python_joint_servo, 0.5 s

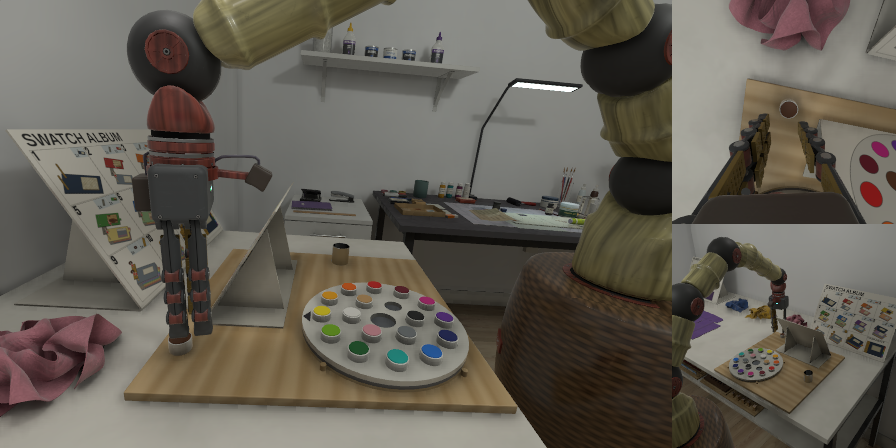R joints -37 40 15 65 0 60 -2, 613 442 75, -1 -1 -100, 63 -78 0, 37. Torso joints 134. Base. Camera 334 701 299, 35 -89 -28, -92 -38 8
arm.servo_j([-0.648, 0.692, 0.267, 1.142, 0.000, 1.045, -0.028])
arm.gripper.move(0.037)
torso.move(0.134)
base.move(0.000, 0.000, 0.000)

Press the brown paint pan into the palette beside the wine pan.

arm.servo_j([-0.640, 0.747, 0.255, 1.087, -0.003, 1.046, -0.035])
